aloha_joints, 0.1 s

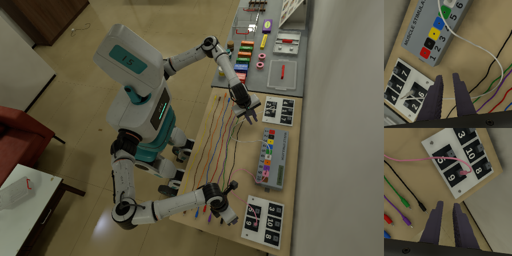R joints 116 55 -116 90 -90 76 -15, 564 -377 145, 28 -11 -95, 71 -64 28, 20. L joints 110 24 -108 85 -87 77 6, 579 128 150, 29 7 -96, -77 -58 -27, 20. Torso joints 310. Base. Camera 594 -500 1129, -28 45 -85, 95 28 -17
[1.925, 0.413, -1.888, 1.476, -1.519, 1.347, 0.097, 0.15, 2.016, 0.968, -2.018, 1.577, -1.575, 1.318, -0.268, 0.15, 0.310, 0.000, 0.000, 0.000]

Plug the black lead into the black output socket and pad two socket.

[1.955, 0.441, -1.946, 1.458, -1.482, 1.427, -0.077, 0.15, 2.037, 0.928, -2.042, 1.599, -1.585, 1.419, -0.323, 0.15, 0.309, 0.000, 0.000, 0.000]
